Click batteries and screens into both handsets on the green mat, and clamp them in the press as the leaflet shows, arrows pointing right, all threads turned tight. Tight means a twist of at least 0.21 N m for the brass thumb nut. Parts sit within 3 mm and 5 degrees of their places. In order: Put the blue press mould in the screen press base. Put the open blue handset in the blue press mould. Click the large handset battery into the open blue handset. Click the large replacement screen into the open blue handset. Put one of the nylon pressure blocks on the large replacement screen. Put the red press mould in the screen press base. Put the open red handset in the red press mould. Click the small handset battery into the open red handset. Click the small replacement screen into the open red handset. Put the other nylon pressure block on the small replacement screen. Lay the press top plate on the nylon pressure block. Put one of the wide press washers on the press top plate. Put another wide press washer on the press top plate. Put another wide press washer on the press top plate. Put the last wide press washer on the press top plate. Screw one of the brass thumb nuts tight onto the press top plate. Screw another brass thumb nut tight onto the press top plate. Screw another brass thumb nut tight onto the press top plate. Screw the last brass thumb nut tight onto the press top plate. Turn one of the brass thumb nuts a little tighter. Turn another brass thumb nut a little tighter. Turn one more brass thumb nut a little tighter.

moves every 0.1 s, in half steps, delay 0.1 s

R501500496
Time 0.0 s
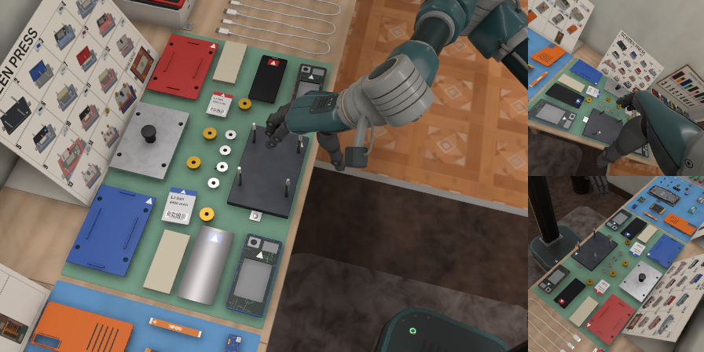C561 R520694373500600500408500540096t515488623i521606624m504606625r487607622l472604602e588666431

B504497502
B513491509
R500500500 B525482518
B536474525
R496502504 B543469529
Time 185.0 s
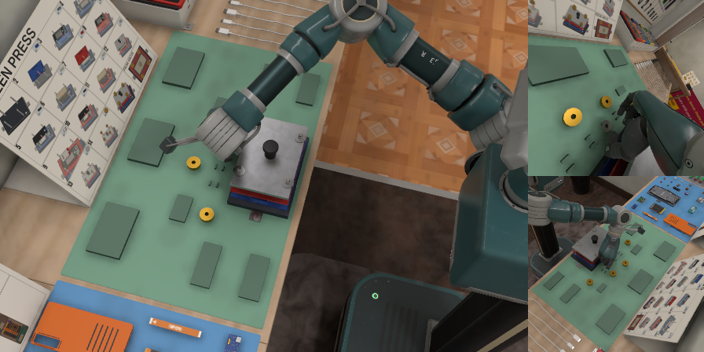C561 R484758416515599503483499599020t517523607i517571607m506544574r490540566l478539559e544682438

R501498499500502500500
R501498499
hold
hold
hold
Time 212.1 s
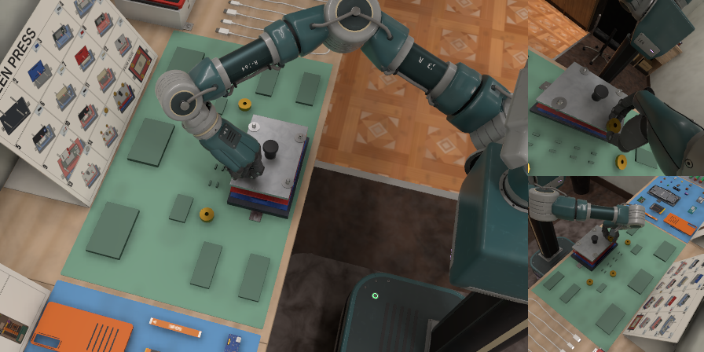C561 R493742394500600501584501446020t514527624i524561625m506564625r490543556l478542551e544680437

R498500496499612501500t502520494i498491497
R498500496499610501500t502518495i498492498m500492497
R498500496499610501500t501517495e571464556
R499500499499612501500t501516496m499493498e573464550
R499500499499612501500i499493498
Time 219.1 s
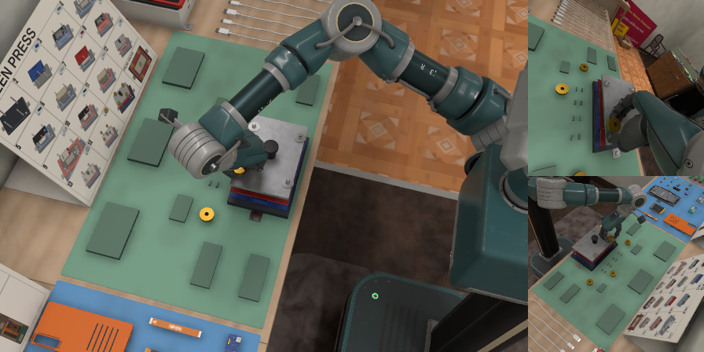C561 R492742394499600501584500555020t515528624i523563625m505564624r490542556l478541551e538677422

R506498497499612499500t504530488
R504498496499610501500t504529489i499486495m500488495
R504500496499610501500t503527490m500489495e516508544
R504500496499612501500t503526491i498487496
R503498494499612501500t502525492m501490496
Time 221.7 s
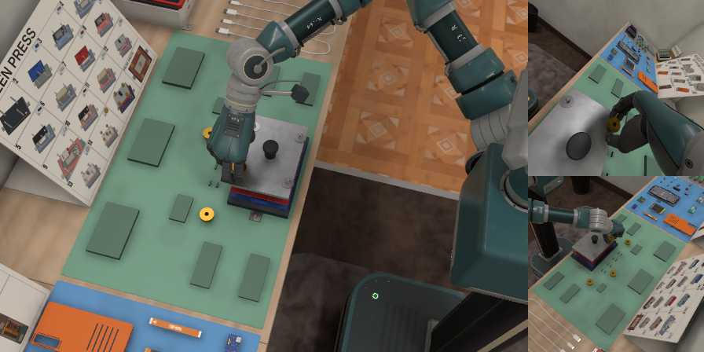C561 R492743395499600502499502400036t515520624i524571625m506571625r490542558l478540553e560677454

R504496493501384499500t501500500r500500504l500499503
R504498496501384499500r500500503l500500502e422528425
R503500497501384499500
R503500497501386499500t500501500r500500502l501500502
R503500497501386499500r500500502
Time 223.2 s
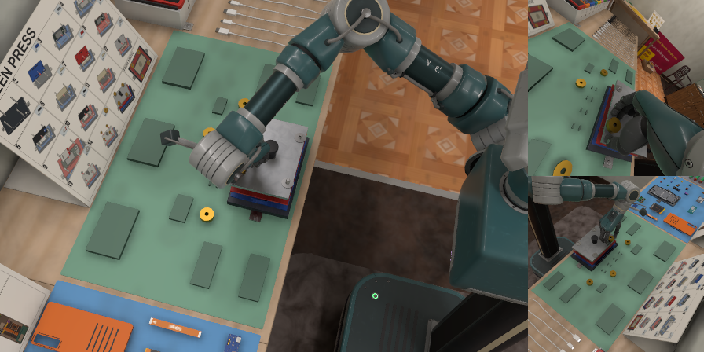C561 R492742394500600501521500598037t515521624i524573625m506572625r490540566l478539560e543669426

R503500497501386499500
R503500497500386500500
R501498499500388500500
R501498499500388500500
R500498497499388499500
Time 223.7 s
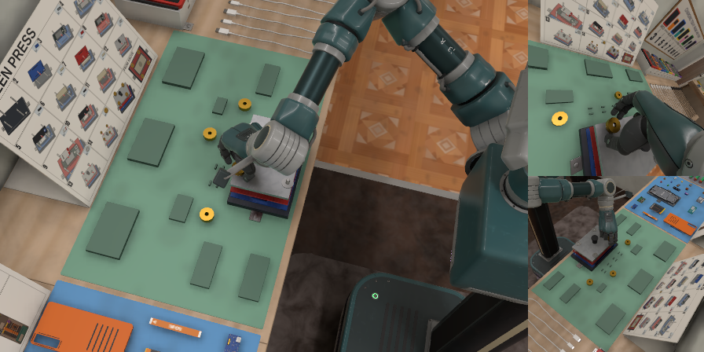C561 R492742394500600502428499570037t515521624i524573625m506572625r490540566l478539560e556668444

R501498496497388500500
R500500497497394500500
R501500499499404501500e551536557
R499500499499420501500
R499498499499454501500
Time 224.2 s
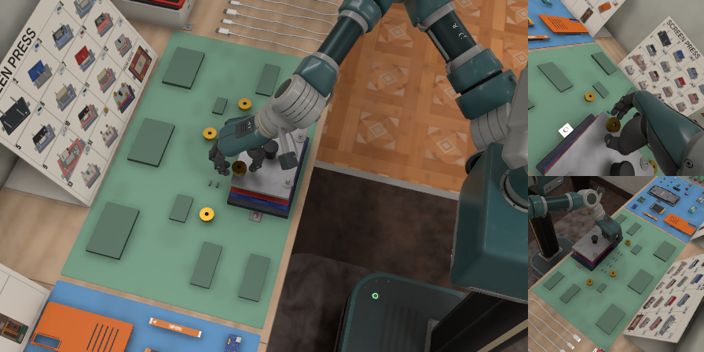C561 R492742394500600502401500484037t515521624i524573625m506572625r490540566l478539560e569677461

R499500499497484500500
hold
hold
R501498499500502500500t500503500i500497500m500497500
R501498499500504500500t500509500i500491500m500492500
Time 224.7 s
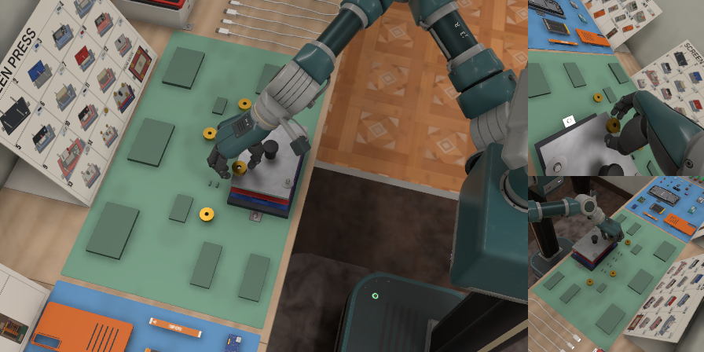C561 R492742394499600501404500470037t515521624i524573625m506572625r490540566l478539560e570678462

R500500497500504500500t500504500i500498500m500499500
R500500497500504500500t501519495i499492498m500492497r500500498l501500498
R500500497500504500500t504534486i498486495m500487494r500500497
R500500497500512500500t506545477i498479492m499480491r500500497l501500497
R498498496500544500500m499484493r500500497e482494487
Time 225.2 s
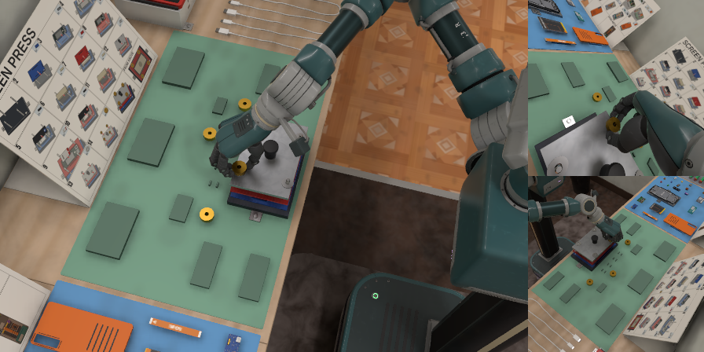C561 R492743394500600501403500476021t516529623i523564624m506564623r490540563l479539557e570678462

R497498497501578499500t505543477i497479492m499481492r500500497l501500498
R497498497503600500500r500500497l500500498
R497498500501612501500t505542478r500500497l500500498
R499498501501618501500i497481493l500500498e433468416
R499498501501618501500t505540481i498483494m500483493r500501497l500501498
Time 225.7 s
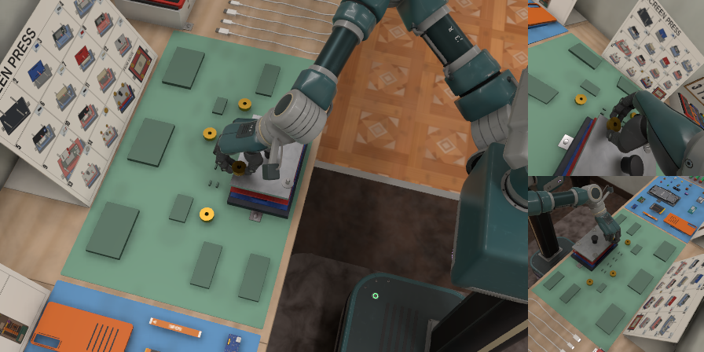C561 R492742394500600500412500548020t515529623i523563624m506564623r490540560l479540554e557671447

R501498501503618500500t504537483i498485495m500485494l500501498
R501498501503618500500t504534485i498486495m500486494l500501498
R501500501503618500500t504531487i498488496m499487495r500501499e451504420
R503500500501618501500t503529489i498489496m499488495r500501499l500501499
R504498501501618501500t503527490i499490497m499489496l500501499
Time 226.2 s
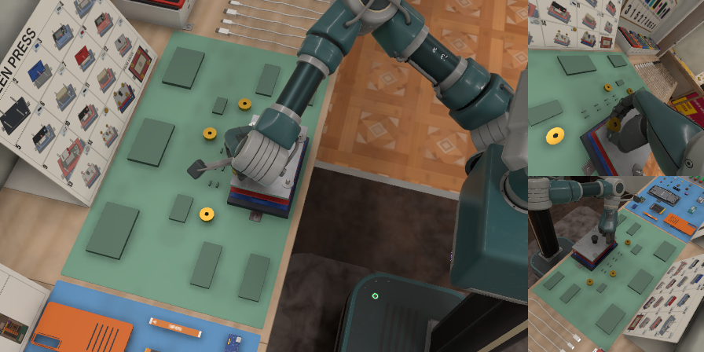C561 R492742394499600501496499600020t515529623i523563624m506564624r490541557l478541552e543671428

R504500501500618500500r499501499e468530461
R506500500500618500500t503529489m500489495r499501499
R504500498500618500500t504531488i498488496m500487495
R504500498500616500500t504532486i498487495m500486494r500501499
R504500498500616500500t504533486
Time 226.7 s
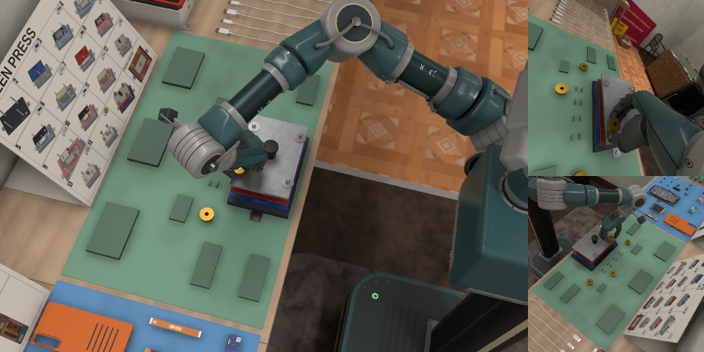C561 R492743394499600501585500553020t515529624i524563624m506564624r490542556l478542551e537679422

R506500497499618501500r500501500e504518531
R506500497499618501500
R504500496499616501500
R504500496497616500500
R504498496497584500500
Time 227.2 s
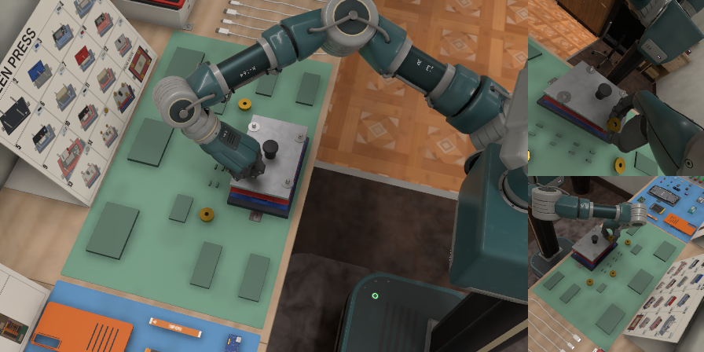C561 R493743394499600502584502446020t514529624i524563624m507564624r490543556l478542551e543681435

R504498496499540499500
Rt507532487
hold
R504498496499500501500t506529489i498490497m499488495
R504500496499502501500t501514496i499495499m499494498
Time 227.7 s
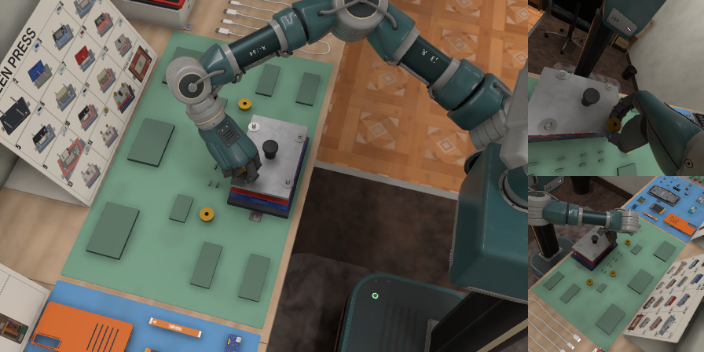C561 R493743394500600501574501432020t515528624i524563624m507564624r490543556l478542551e545681439

R504500496500506500500t499500500i500500499m500501500e501496499
R504500496500508500500t499499500i500501500
R501498496500506500500t499499500i500502500m501502500
R501488499500472500500t500500499i500503500m500503500
R500474500500426500500t500498499i500504500m500504500
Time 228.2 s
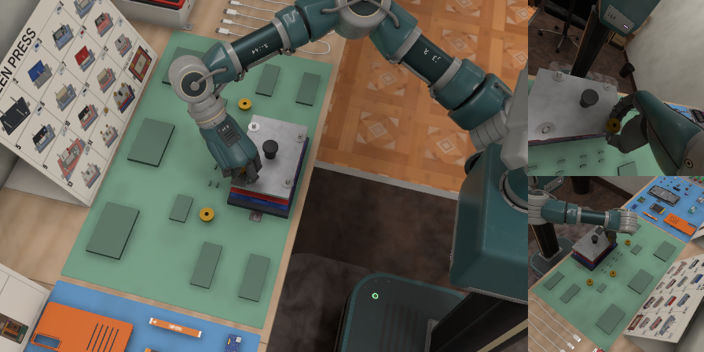C561 R493742394500600501575501434026t514525624i524565624m507567624r490543556l478542551e545680438

R495466506501396501500t500493500i500508501m500508501r500498503l501498504
R488466519501390501500m500506501r500497504l500499503e469488429
R483478533500388500500t501496501r500499505l501498506e481464426
R480492544501386499500i500502500r500499503e491460438
R477502547503384500500l500500503e500470465
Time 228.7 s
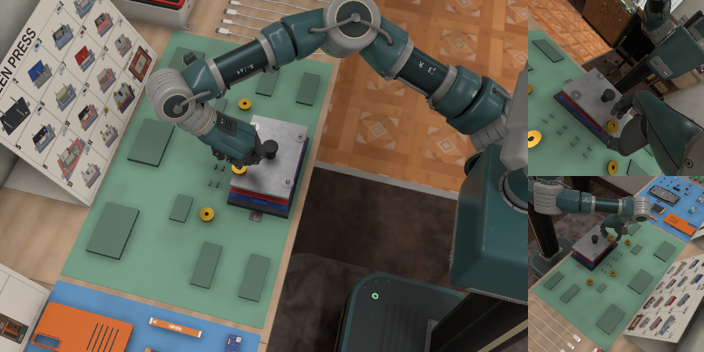C561 R490736399499600500599501513040t514519624i524573625m507573625r490541561l478540556e539674421

R476506548503384500500r500500502l500500502e508478494
R476508548503384500500i499501500r500500502l500500502e518476516
R476508548503384500500m499501500r500500502e526476534
R477508547501384501500r500500502e537474549
R477506547500384500500r500500502l501500501e546478563
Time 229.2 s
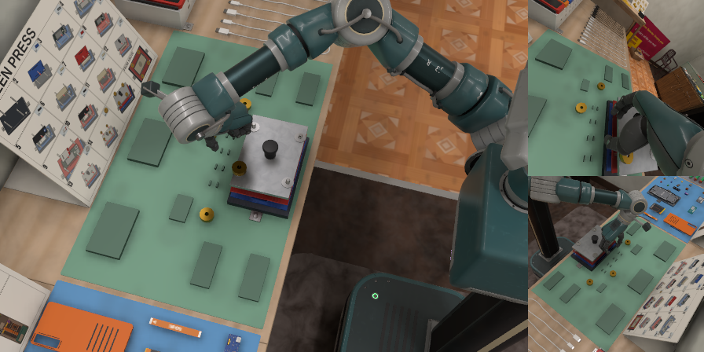C561 R483738412500600500541500591040t515519624i523574625m506574625r490540564l478539559e545668427

R477506547500384500500r500500502e552484574
R475510545501384501500
R478518539501382501500e562528602
R481528534501382501500e565550607
R487538523500384503500e564556596
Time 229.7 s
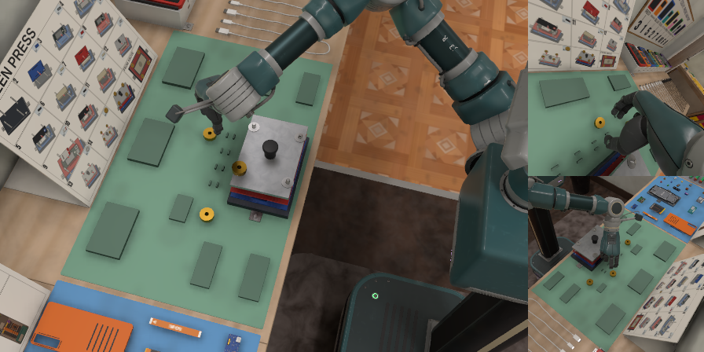C561 R476743424502600501435501576040t515519624i523574625m506574625r490540566l479539560e559671450

R493544510500384503500e562554580
R501542501500392503500e553552564
R501532499499404504500e541546547
R501522499497416503500
R499512499500444503500
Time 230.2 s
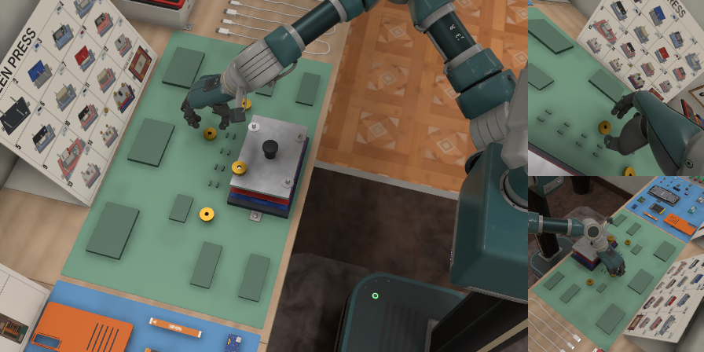C561 R475752426501600501400501497040t515519624i523574625m506574625r490540566l479539560e571682464

R499502499500476503500
hold
hold
R503500500
hold
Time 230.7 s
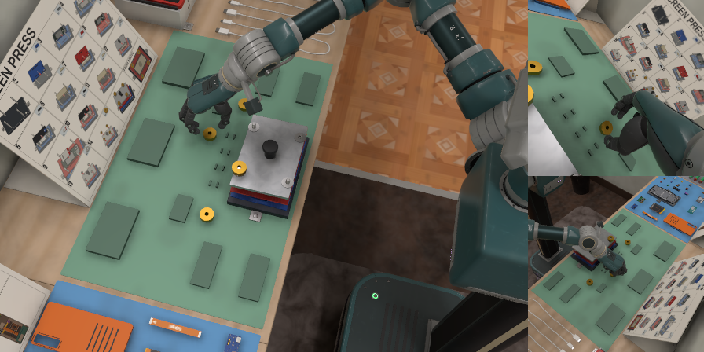C561 R475753426500600501401500486040t515519624i523574625m506574625r490540566l479539560e572684465

hold
R504500498
hold
hold
hold
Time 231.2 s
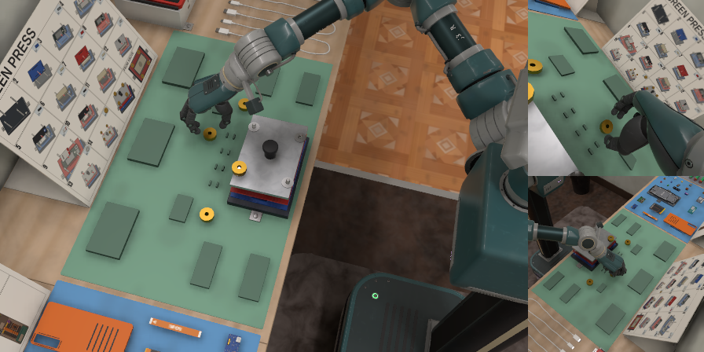C561 R475753427500600501401500487040t515519624i523574625m506574625r490540566l479539560e572684465

R500518497
R500536497500498500500
R501540499
R503528497
R503514497
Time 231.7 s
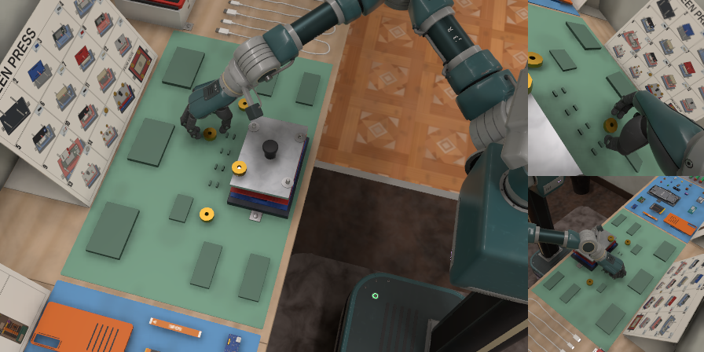C561 R475760427500600501401500486040t515519624i523574625m506574625r490540566l479539560e571687465

hold
hold
Rt500505500i500496500m500496500
hold
Rm500496500
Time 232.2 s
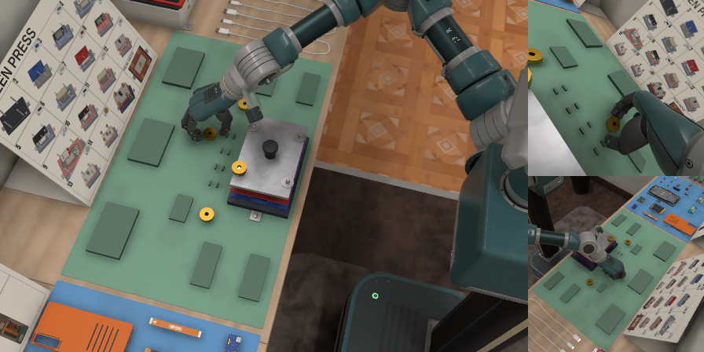C561 R475760427500600501401501486036t515521625i523571625m506572625r490540566l479539560e570687465

Rt500505500i500496501m501496501
Rt500506500m501496501
Ri500496500m500495500
Rt500506500i500493500m500494500
Rt500506500i500493500m500494500
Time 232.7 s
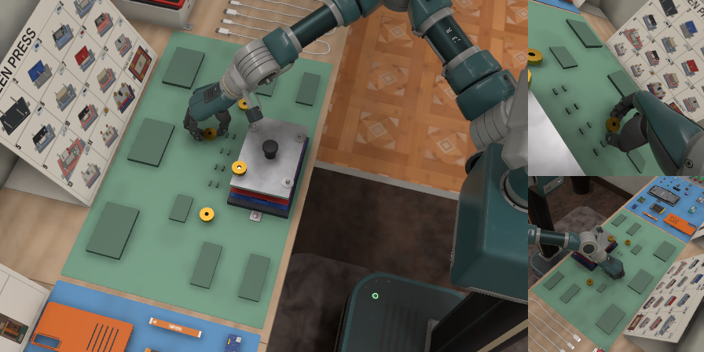C561 R475760427500600501401500486025t514526625i523566626m506565626r490540566l479539560e570687465

Rt501507500i500499500m500495500
Rt501505499i500497499m500499499
Rt501509497i500495498m500497498r500500499l500500499
Rt501513496i499492498m500495497r500500497l500500497
Rt501514496
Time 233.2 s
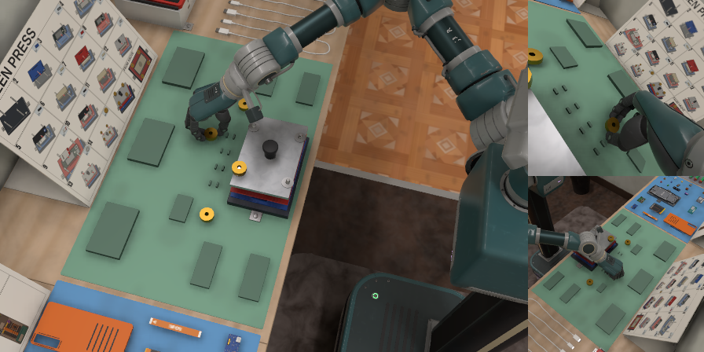C561 R475760427500600501401501486022t515526625i524564626m507563625r490540565l479539559e570687465

Rr500500497
Rr500500497l501501498
Rl501501498
Rt502513497i499493498r500500497l501501498
R501494499r500501497l500500498
R501480499
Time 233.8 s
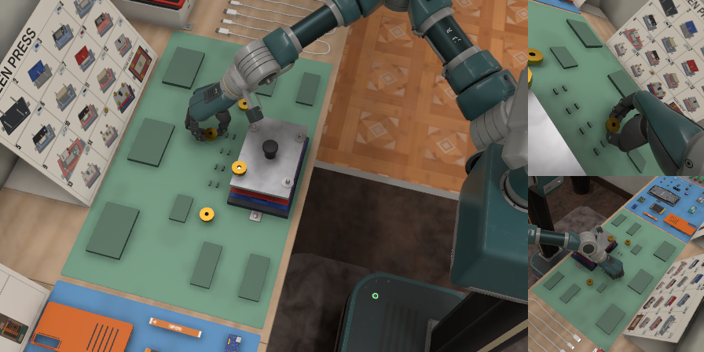C561 R475760427500600501401500486021t514527624i524564626m507563625r490541560l479540554e571687465

R500456497t502512497i499494498m499496499r500501497l500500498
R503434497t502510498m499497499l500501498e510474498
R507416495r500501498e517466499
R517406493m500497499l500501499e523466502
R538412488500496500500r499501499e536472508
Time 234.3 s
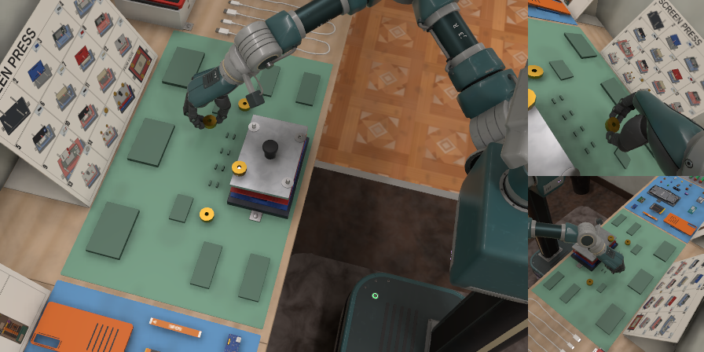C561 R477741426500600501401500486022t514527625i524565626m506563625r490542556l478541552e574680465

R564432483500494500500
R587458476500492500500
R598480472501492499500t502511498r500501500
R602496473500492497500t502512497i499493498m500496499l500500499
R602502473500490497500t502513497i499492498e571518526
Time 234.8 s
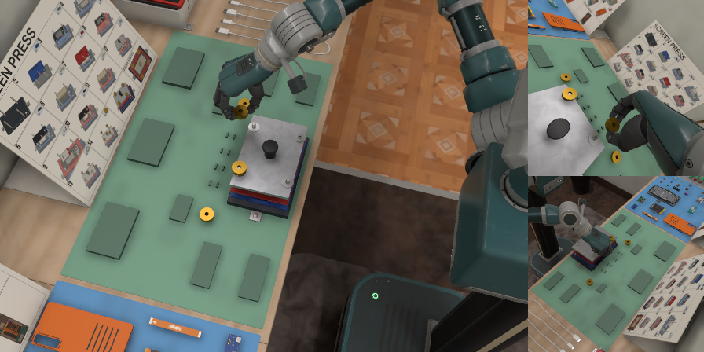C561 R497733421500600501402500480021t515527625i524565626m506563625r490543556l478542552e591679472

R599504474499490499500m500495498e569520522
R592504473500492500500
R580510477500492500500
R566514481
R546518485500496497500
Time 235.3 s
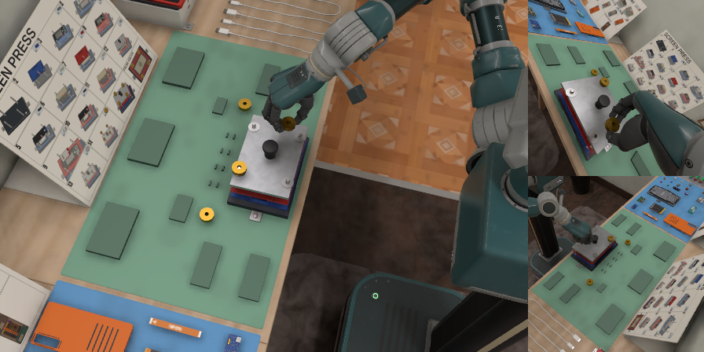C561 R520736416499600501404500473021t515527625i524564626m506562625r490543556l478542551e606686476

R528520490t502509498i499493498m500498499
R514518494
R507510495500498500500
R503502497m500497499
hold
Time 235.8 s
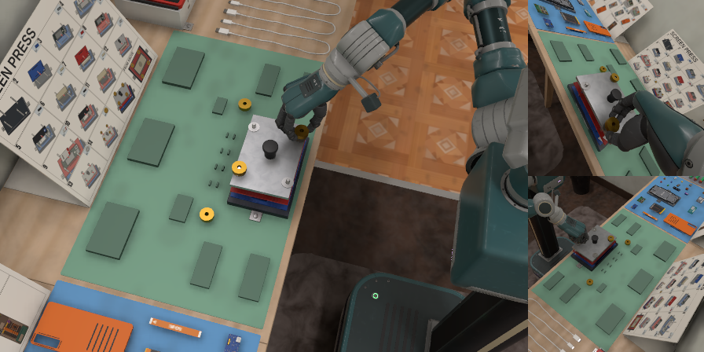C561 R523739415500600501404500471021t515527625i525565626m506563625r490543556l478542551e608688477

hold
hold
hold
R500498497
R498498496
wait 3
R503500500
R501502501
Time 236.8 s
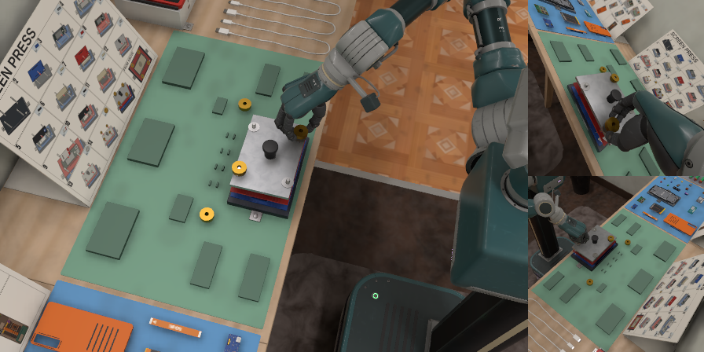C561 R523739415500600501404500471021t515527625i525565626m506563625r490543556l478542551e608688477

R503504500
R501506499
R503506497
R501506499
hold
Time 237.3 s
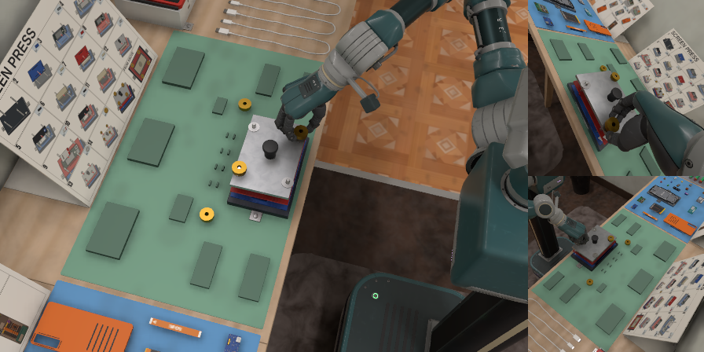C561 R523740415500600501404500471021t515527625i525565626m506563625r490543556l478542551e608689477

R500502497
R501500496
hold
hold
hold
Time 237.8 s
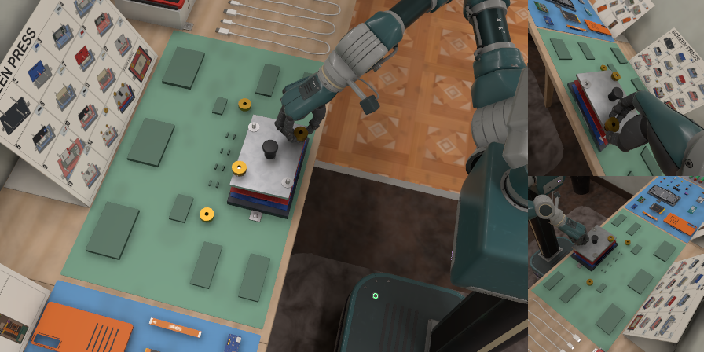C561 R523741415500600501404500471021t515527625i525564626m506563625r490543556l478542551e608689477

R501500499
R501504499
hold
R501504496
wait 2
R501500499501538499500t501512497i498492498e489498501
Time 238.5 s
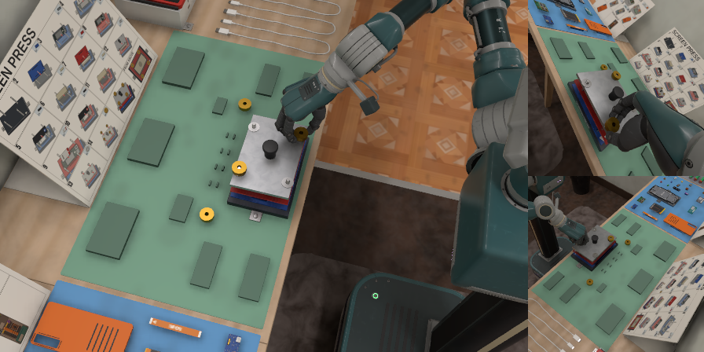C561 R523742415500600501404500473021t515527625i525564626m506562625r490543556l478542551e608689477

R501500499501574499500t502513497
R503498497501596499500t502513497i498491498m500497499
R503498497501602501500
R503498497501608501500
R503498497503610500500
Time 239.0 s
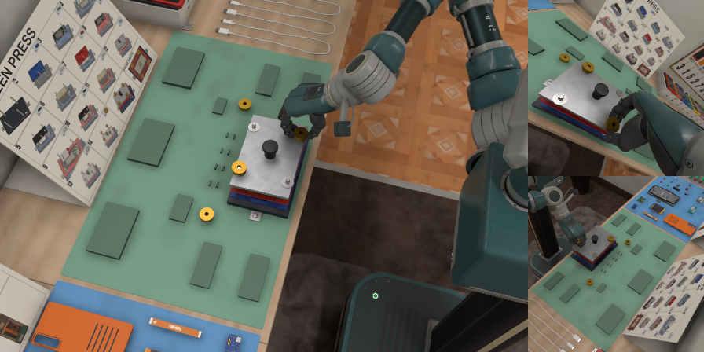C561 R523741415500600501413500549021t514528624i524564626m506562625r490543556l478542551e591679472

R503500497503612500500e389448435
R503500497503614500500
R503498494501614499500e417454428
R503500494501614499500t505513497e435456428
R503498494501614499500e449466438
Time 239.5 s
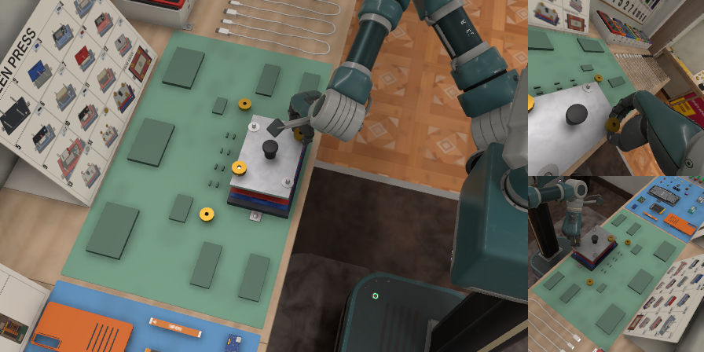C561 R523741414500600501504499600021t513527625i524564626m506563625r490543556l478542551e567667454

R501498496500614500500
R501500496500614500500e469502475
R501500496500612500500
R500500494500612500500
R498500496499614501500e500512508
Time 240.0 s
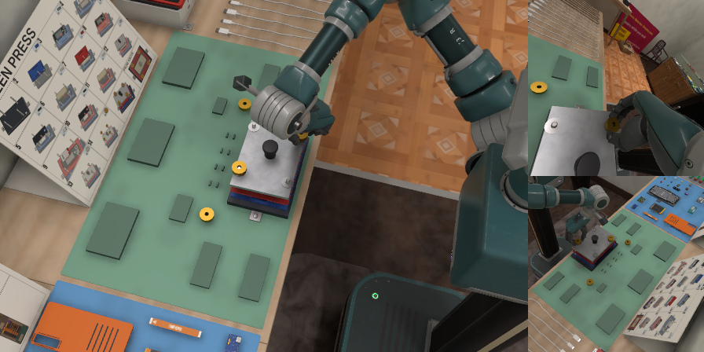C561 R524741414500600502580499560021t514528625i524564626m506563625r490543556l478542551e560667448

R500500497499614501500
R500498497499614501500
R498500496497614500500e533510535
R499500499499614501500e544522550
R499498499499614501500e557544568
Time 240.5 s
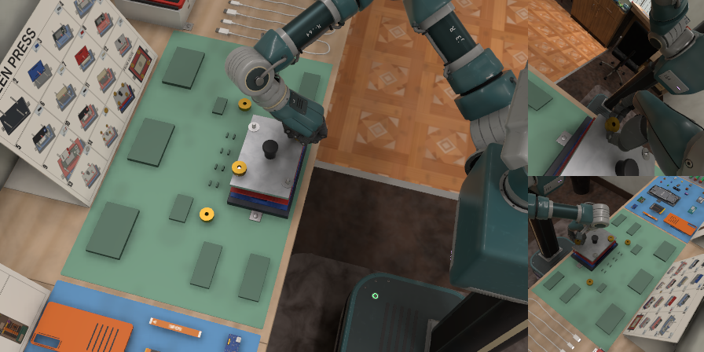C561 R523742414500600503593501465021t514528625i524564626m506562625r490543556l478542551e566670455

R499500499497614503500e570550571
R499500499497612503500e583546567
R499498499497612503500
R500498500499614501500e598538553
R500500500499614501500e599540546
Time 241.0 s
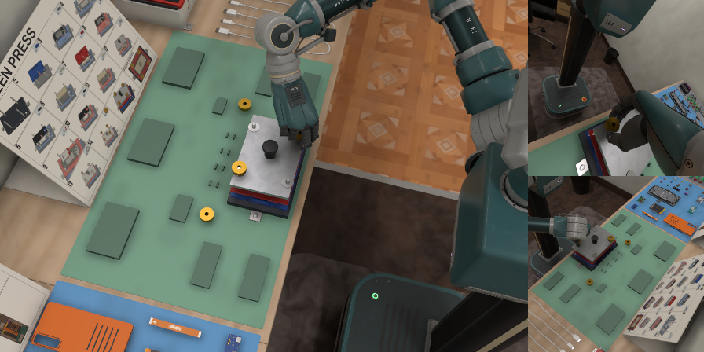C561 R523742414501600502521502402021t514528625i524564626m506562625r490543556l478542551e586680471

R500500500497612503500e598538537
R500498500499606504500
R501498499499588504500
R501498499499550501500
R500498497499518501500
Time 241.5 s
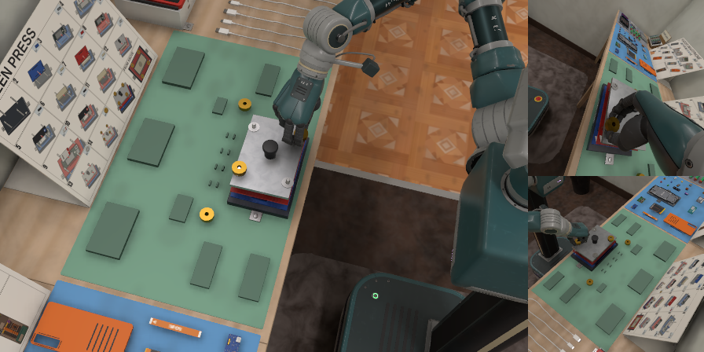C561 R523742415501600501444502417021t514528625i524564626m506563625r490543556l478542551e604685476

hold
Rt505512497m500497499
R503498497t503507498i499495498m500498499
R504500496500504500500t500501500i500499500m500499500
R504500496500508500500t499499500i500501500m500501500e507514504
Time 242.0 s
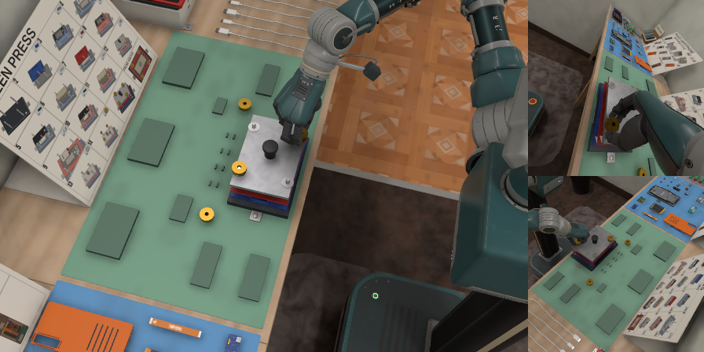C561 R523742415500600501443501418022t515527625i524565626m506562625r490543556l478542551e605685476

R504498496500508500500t500499500i500502500m500502500e504518504
R503500497500492500500t501499500i500502500m500503500e497522506
R503500497501450501500t501498500i500503500m500503500e472520501
R501500499503412500500t501493500i500508500m500508500r500499502l501499502
R501500496501392499500t500495500m500509500r500497504l500499503
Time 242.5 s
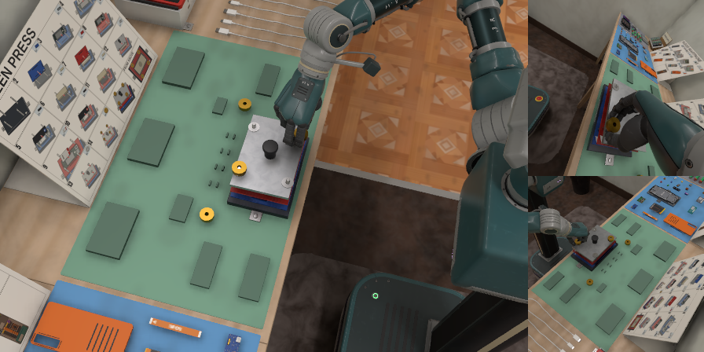C561 R523742415500600502469502405030t515523625i524569626m506568625r490543556l478541551e599689476

R501498496499386499500t500497500i500504500r500498507l501498506
R501498496499386499500m500502500
R503498497500386500500r500500504e405490462
R503500497501386499500r500500502l500500502e407482454
R501500499501386499500m500499500r500500502l500500502e415480451
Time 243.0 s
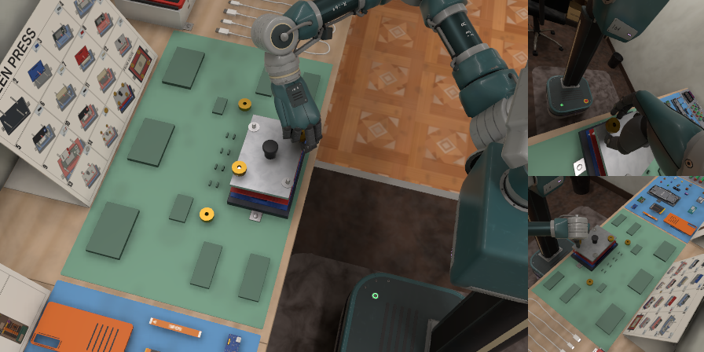C561 R524742414500600501572500430038t515520625i524573626m506573625r490541564l478539558e576686468

R501500499501388499500r500500502
R501498499503388500500e435486452
R501500499503386500500l501500501e449456446
R501498499503386500500e463430440
R501498499503386500500e477426445
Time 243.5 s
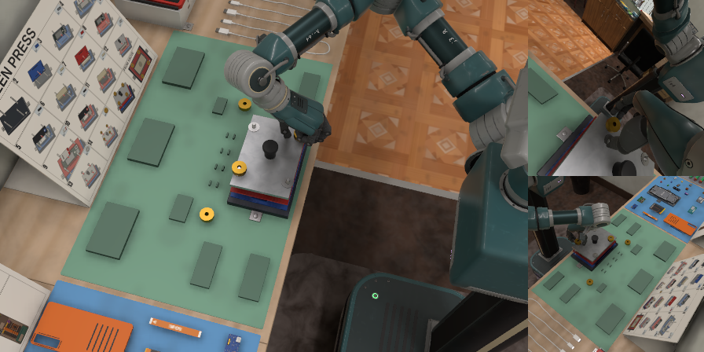C561 R523742414500600501597500523038t515520625i524573626m506573625r490541566l479539559e561678455

R501498499501388501500e492432452
R501498501500388500500e501450469
R501498501501386499500
R501500499501386499500e517488508
R500500497500388500500
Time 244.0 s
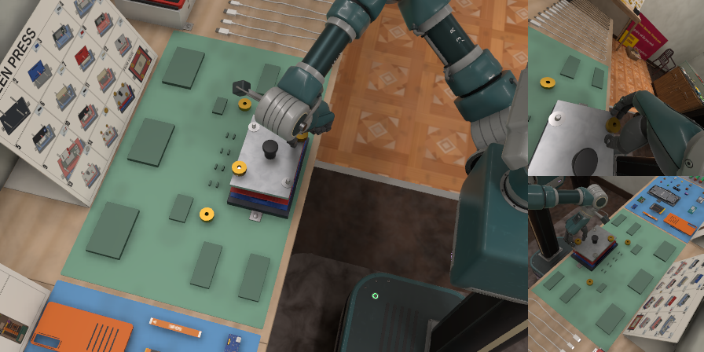C561 R523742415500600501541499591038t515520625i524573626m506573625r490541566l479539559e562667449

R500498497500388500500e543496533
R501498499500386500500
R503498497500386500500
R503500497499388499500
R500500497500388500500
